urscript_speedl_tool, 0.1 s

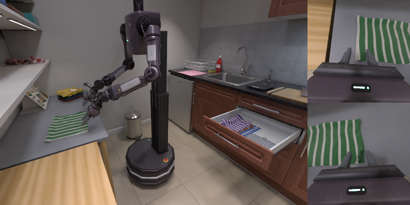R -604 487 1154, -64 71 -31, -40 4 92, 45. L -474 488 855, -66 71 -26, -40 -3 92, 45. Base. Camera 1356, -1 39 92, 100 2 0

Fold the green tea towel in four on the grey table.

speedl(in_tool([-0.007, 0.020, -0.028, -0.13, -0.02, 0.13]), a=5) # right
rq_move(151) # right
speedl(in_tool([-0.022, 0.049, -0.032, -0.12, -0.03, 0.11]), a=5) # left
rq_move(151) # left
set_base([0.000, 0.000, 0.00])
